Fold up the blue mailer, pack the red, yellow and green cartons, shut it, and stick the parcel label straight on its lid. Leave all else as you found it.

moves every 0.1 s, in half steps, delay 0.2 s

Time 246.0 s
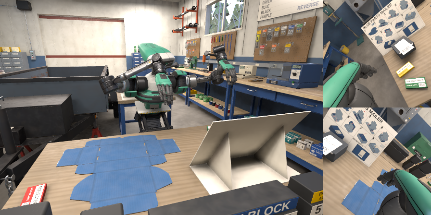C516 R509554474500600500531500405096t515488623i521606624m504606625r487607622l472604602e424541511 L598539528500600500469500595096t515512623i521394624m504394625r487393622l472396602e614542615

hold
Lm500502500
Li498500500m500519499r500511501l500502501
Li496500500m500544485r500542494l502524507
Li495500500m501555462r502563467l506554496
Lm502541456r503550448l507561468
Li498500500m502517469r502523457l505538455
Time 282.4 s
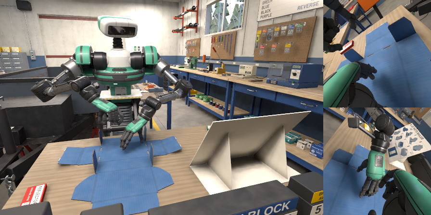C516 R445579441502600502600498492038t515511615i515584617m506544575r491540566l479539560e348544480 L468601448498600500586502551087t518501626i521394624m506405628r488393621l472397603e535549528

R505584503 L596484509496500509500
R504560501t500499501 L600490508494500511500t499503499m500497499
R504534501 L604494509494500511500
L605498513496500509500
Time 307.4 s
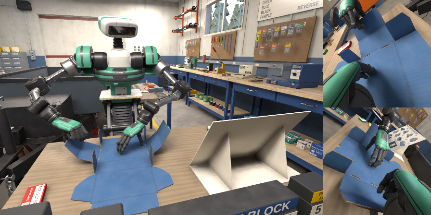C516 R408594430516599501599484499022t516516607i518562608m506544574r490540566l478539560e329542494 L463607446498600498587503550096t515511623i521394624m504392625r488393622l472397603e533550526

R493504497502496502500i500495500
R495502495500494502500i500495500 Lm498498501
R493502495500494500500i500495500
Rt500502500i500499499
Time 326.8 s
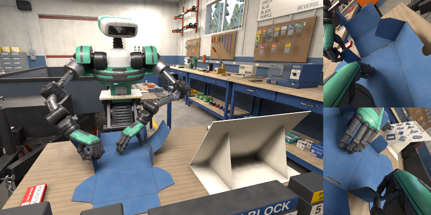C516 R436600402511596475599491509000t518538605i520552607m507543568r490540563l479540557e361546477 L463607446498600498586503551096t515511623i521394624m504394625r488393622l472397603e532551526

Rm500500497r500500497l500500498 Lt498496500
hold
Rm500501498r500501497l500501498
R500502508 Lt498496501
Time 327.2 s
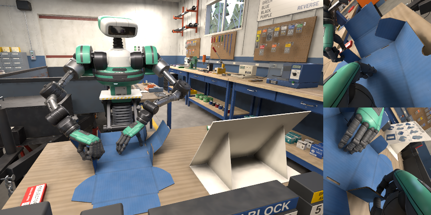C516 R436599402511596475599491509000t518538605i520552607m507543565r490540560l479540554e361546477 L463607446498600498586503551096t515511623i521394624m504394625r488393622l472397603e532551526

R498494521498498500500e471498508
R498486531496496501500i502489493m500501499r499501499l500501498
R499484537496496499500
R500488541496498499500t502511494i502488492r500501499 Lm500508502
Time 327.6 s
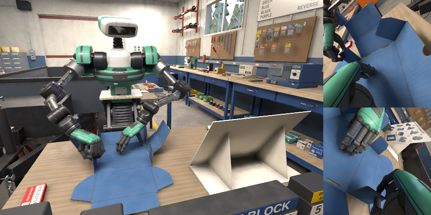C516 R436598404511596474599492510000t517538606i520552608m507544563r490541557l478541552e356546478 L463607446497600498586503551096t515512622i521394624m506394625r488393622l472397603e532551526

R501492543494498499500
R501496543494496499500 Lm499507503
R499502545492496500500
R495508546489496498500 Lm498507503
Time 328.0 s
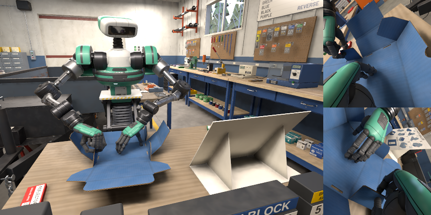C516 R435596411512595470599491512000t516538606i519552608m507545562r490542556l478542551e351547481 L462607446497600498587503550096t514512622i521394624m507395625r488393622l472397603e532551526

R491516545487496499500t504511496r499501499
R489524543485496499500 Lm497507502
R488532539485496499500 Lt500496501m497507502
R487536533485496497500 Lm497507502
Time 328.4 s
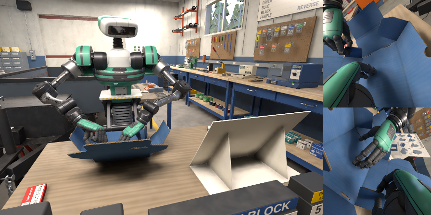C516 R434595420514591460599491515000t516538605i519552609m507545562r490543556l478542551e341548488 L462607446497600498587503550096t514511622i521394624m507394626r488393622l472397603e532551526

R487540527485496497500 Lm497507502
R490538520489496498500 Lt501496501m497506502
R494534511494498499500 Lt502496501m497506502
R496526503
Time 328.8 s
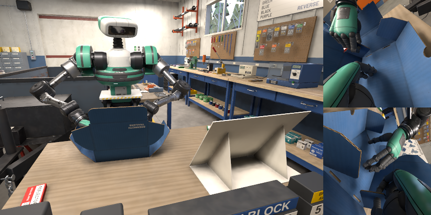C516 R432599426517586451598491517000t517537606i520551607m507545562r489543556l478542551e335548493 L462607446497600498587503550096t513511622i521394624m505394626r488393622l472397603e532551526

R499522496500498502500t504512494 Lt503497501m497507502
hold
Lt504497501m497507501
hold
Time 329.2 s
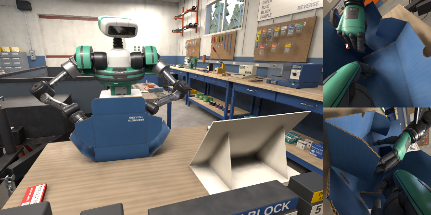C516 R431601428518583448598491519000t517537606i520551607m507546561r489543556l478542551e334549495 L462607447497600498587503549096t513511622i521394624m504394626r488393622l472397603e532551526

Lt505497501m497506501
hold
Lt505497501
Lt506497501m497506502
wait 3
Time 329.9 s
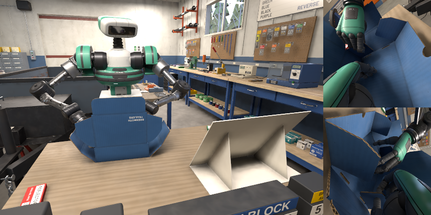C516 R431601428518583448598491519000t517537606i520551607m507546561r489543556l478542551e334549495 L462607447498600498587503549096t515511622i521394624m504394625r488393622l472397603e532551526

Lt506498500
hold
hold
Lt505497501
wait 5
Rt505513493i502490493
Lt502497501m498505503
hold
Lt501497501
hold
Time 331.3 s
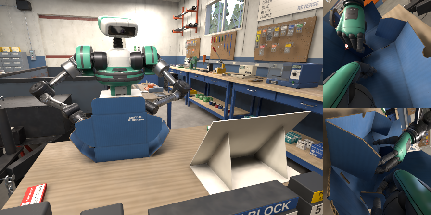C516 R431601428518583448598491519000t517537606i519551607m507546561r489543556l478542551e334549495 L462607447498600498587503549096t517510623i521394624m504394625r488393622l472397603e532551526

Lt500497500
Lm497505501
Lt500498500
Lt499498500
hold
